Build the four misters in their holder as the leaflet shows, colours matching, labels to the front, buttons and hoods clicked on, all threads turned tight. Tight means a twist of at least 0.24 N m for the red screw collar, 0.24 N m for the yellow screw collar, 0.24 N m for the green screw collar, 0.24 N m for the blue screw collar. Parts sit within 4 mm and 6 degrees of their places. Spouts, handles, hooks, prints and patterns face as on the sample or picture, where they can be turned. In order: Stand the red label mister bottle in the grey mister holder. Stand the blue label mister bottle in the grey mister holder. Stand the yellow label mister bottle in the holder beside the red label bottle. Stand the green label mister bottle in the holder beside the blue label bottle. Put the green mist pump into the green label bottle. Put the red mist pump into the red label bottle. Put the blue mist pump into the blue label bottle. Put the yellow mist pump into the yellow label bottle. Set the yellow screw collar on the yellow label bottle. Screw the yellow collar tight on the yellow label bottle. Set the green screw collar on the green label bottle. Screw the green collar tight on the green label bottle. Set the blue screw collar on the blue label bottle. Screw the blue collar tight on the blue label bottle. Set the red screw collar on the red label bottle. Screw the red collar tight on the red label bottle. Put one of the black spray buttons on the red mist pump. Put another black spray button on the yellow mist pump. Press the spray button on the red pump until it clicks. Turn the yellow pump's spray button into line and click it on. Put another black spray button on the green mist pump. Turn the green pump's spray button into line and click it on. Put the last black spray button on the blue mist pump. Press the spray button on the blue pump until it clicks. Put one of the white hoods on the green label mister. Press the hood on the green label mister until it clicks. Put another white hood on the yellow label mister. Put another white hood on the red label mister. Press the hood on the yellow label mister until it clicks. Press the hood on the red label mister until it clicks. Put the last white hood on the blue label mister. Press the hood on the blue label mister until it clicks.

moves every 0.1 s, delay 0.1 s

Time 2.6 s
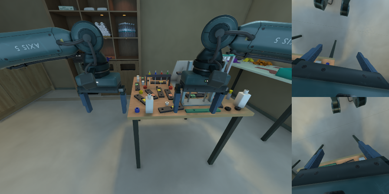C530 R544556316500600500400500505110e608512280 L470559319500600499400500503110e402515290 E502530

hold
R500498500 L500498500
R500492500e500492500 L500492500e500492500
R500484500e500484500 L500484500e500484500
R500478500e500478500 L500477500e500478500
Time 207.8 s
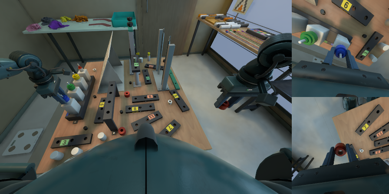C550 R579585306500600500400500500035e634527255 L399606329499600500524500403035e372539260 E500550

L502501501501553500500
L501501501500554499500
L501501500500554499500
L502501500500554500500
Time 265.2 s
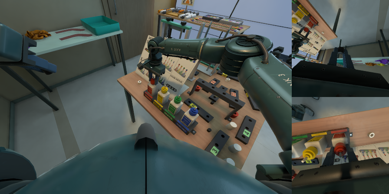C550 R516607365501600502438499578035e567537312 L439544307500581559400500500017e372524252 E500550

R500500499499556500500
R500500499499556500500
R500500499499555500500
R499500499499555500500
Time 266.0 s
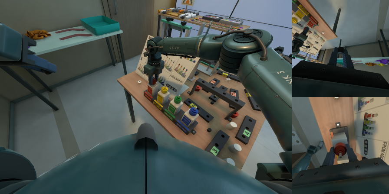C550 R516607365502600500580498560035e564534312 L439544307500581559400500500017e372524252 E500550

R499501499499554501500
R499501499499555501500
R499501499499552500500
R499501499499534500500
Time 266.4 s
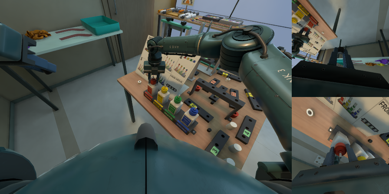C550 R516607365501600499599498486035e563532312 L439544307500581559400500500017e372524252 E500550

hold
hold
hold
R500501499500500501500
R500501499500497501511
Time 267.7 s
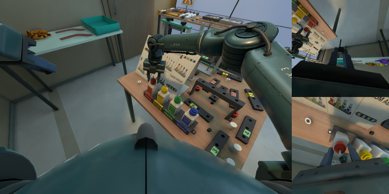C550 R516604365501600499596499472046e564530311 L439544307500581559400500500017e372524252 E500550

R509459492500501500500
R518462484499504500500e525469490
R529474476500506500500e538471487
R536489470500507500500
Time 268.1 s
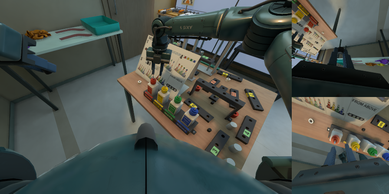C550 R521587361501600499595499468030e570520309 L439543307500581559400500500017e372524252 E500550

R540502467500508500500
R540509466499508500500
R541512466499508499500
R541512467499508499500
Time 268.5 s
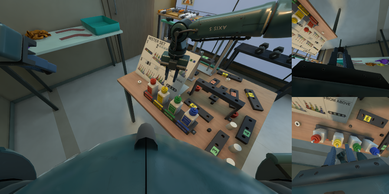C550 R537589346500600499591499458030e590514301 L439544307500581559400500500017e372524252 E500550

R541512467500508500500
R541512466500508501500
R540512467500508500500e542512469
R540512467500508499500e541516466
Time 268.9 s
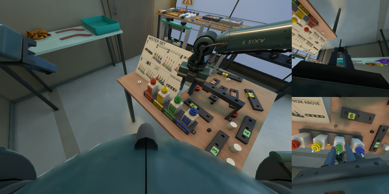C550 R554594332500600499585500447030e608514290 L439544307500581559400500500017e372524252 E500550

R540512468500508499500e540523463
R540511467500509499500e538525459
R540512466500508500500e535529454
R540514466500508500500e530529451
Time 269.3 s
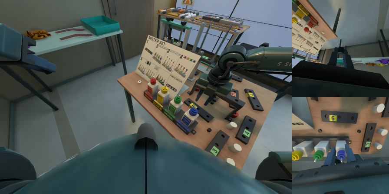C550 R571598318500600500578500437030e625523274 L439544307500581559400500500017e372524252 E500550

R538519468500508500500e523530452
R535526471499508499500e518528455
R529537477499508499500
R521544485500507500500
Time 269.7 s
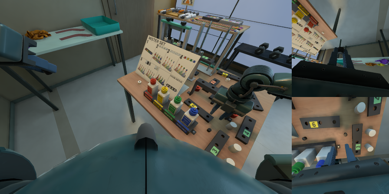C550 R586608305500600499570499429030e635535254 L439544307500581559400500500017e372524252 E500550

R511545492500505500500
R505542496500504500500
R501531499500503500500e498508509 Le500500500
R500519500
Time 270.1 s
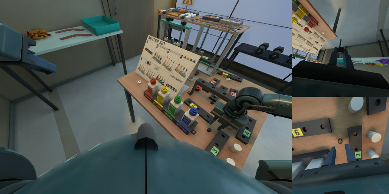C550 R591626301500600499565499424030e636540250 L439544307500581559400500500017e372524252 E500550

R499509500
hold
hold
hold
R501504500500499500500
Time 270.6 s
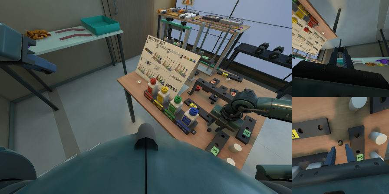C550 R590629301500600499564499423030e636542252 L439543307500581559400500500017e372524252 E500550

R501509501500497500500
R501516501500496500500
R500521501501497500500
R500521500501498500500
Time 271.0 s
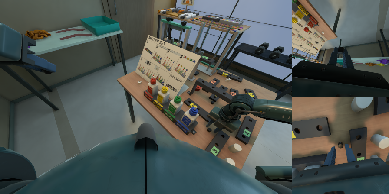C550 R591634302500600499567500426030e636542254 L439543307500581559400500500017e372524252 E500550

R500517500
R500512500
R500507500
R500505500500500501470
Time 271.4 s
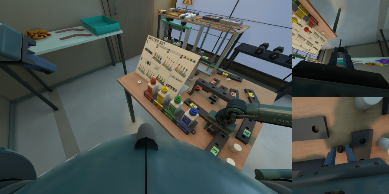C550 R591640302500600500568500427030e635544257 L439544307500581559400500500017e372524252 E500550

hold
hold
hold
hold
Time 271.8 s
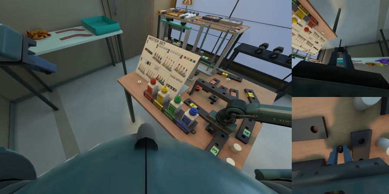C550 R591640302500600499568499427017e635544257 L439544307500581559400500500017e372524252 E500550

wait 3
R498499503501499501500
R497491505501497501500
R493481513500488500500
R489474523500478500500
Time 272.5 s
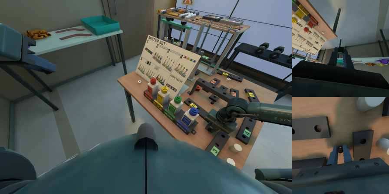C550 R590638303500600500571500429017e635544256 L439543307500581559400500500017e372524252 E500550

R483474535500466500500
R480476542500459500500e485490538
R477477546501456499500e480487541
R477477547501454499500
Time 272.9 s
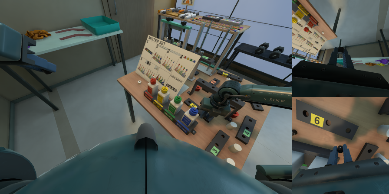C550 R583627318500600500596500472017e631541267 L439543307500581559400500500017e372524252 E500550

R477478547501454500500
R477478546500454500500
R474478544500453499500
R471477541500452499500
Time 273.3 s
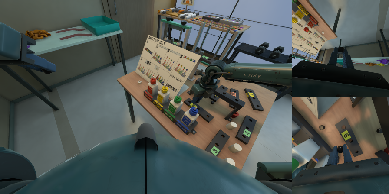C550 R573618338500600500593500538017e621537283 L439543307500581559400500500017e372524252 E500550

R466476536500452499500e467490530
R462477530500452500500
R457477524500452500500
R453479519500452500500
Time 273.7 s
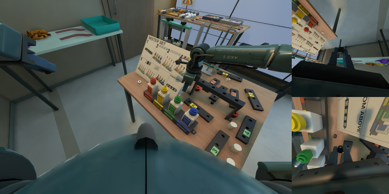C550 R559608352501600499547500588017e607533296 L439543307500581559400500500017e372524252 E500550

R451478516501454500500
R450478515501454501500
R449478514501454501500
R451479513501454500500
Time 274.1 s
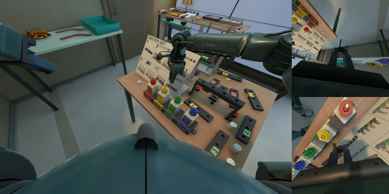C550 R538598359500600500482500598017e591532305 L439543307500581559400500500017e372524252 E500550

R453480513501456500500
R458482512500461500500
R469487508500471500500
R481492505501482500500
